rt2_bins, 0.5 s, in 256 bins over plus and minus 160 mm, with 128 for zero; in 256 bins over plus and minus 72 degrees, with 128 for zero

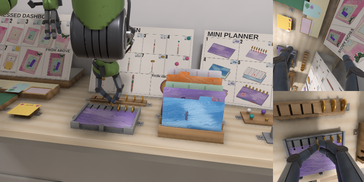R 507 -78 60, 11 -14 -98, 13 -98 15, 0, tips 0 -7 144, 12 7 146, -12 8 146. L 635 217 247, 0 -9 -100, 93 36 -3, 126, tips 0 75 145, 12 -74 147, -12 -74 147. Base. Camera -339 -434 434, 89 28 -35, 31 -95 3

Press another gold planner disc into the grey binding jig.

0 128 129 113 121 127 130 255 128 128 128 128 128 128 128 128 128 128 128 128 128 128 128 0 128 128 128 128 128 128 128 128 128 128 128 128
